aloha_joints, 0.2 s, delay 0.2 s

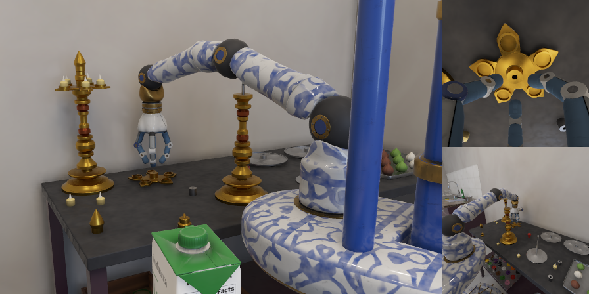R joints 13 64 15 45 -13 73 163, 690 -77 66, -1 1 -100, -96 -26 0, 37, tips 0 -27 147, 23 13 147, -23 13 147. Torso joints 448. Base. Camera -339 850 443, 62 -75 -24, -77 -64 0
[0.222, 1.124, 0.259, 0.779, -0.234, 1.267, 2.839, 0.26, 0.000, -0.027, 0.147, 0.023, 0.013, 0.147, -0.023, 0.013, 0.147, 0.448, 0.000, 0.000, 0.000]

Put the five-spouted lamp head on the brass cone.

[0.218, 1.175, 0.245, 0.793, -0.232, 1.199, 2.839, 0.23, 0.000, -0.024, 0.147, 0.021, 0.012, 0.147, -0.020, 0.011, 0.147, 0.448, 0.000, 0.000, 0.000]
